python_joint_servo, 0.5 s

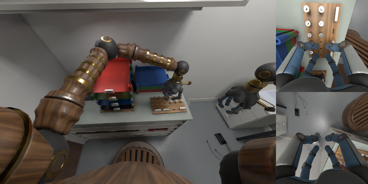R joints 96 90 -91 124 86 -96 -41, 438 -563 213, -9 -10 -99, 35 93 -12, 38, tips 0 -29 179, 28 0 179, 0 29 179, -29 0 179. L joints 0 94 -105 94 -86 73 -32, 542 -212 136, -3 -3 -100, -56 -83 4, 40, tips 0 30 179, 30 0 179, 0 -29 179, -29 1 178. Torso joints 329. Base. Head 5 54. Camera 109 2 764, 59 6 -81, 9 -100 0
right.servo_j([1.676, 1.564, -1.593, 2.166, 1.506, -1.678, -0.718])
right.gripper.move(0.038)
right.move_thumb(0.000, -0.029, 0.179)
right.move_index(0.028, 0.000, 0.179)
right.move_middle(0.000, 0.029, 0.179)
right.move_ring(-0.029, 0.000, 0.179)
left.servo_j([0.000, 1.635, -1.827, 1.639, -1.493, 1.278, -0.551])
left.gripper.move(0.040)
left.move_thumb(0.000, 0.030, 0.179)
left.move_index(0.030, 0.000, 0.179)
left.move_middle(0.000, -0.029, 0.179)
left.move_ring(-0.029, 0.001, 0.178)
torso.move(0.329)
base.move(0.000, 0.000, 0.000)
head.move(0.092, 0.937)

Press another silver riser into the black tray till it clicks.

right.servo_j([1.675, 1.564, -1.592, 2.168, 1.507, -1.678, -0.717])
right.move_index(0.029, 0.000, 0.179)
right.move_ring(-0.028, 0.001, 0.179)
left.servo_j([-0.114, 1.583, -1.868, 1.493, -1.534, 1.266, -0.588])
left.move_index(0.029, 0.000, 0.178)
left.move_middle(0.000, -0.030, 0.179)
left.move_ring(-0.030, 0.001, 0.178)
